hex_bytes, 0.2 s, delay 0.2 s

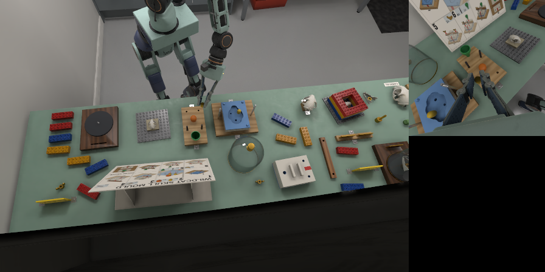R 20 913 525, -26 75 -61, -92 0 39, 18. Base. Camera 1028, 3 93 36, 100 -3 0

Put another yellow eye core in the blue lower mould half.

74E5F27B3800800800E40800800800
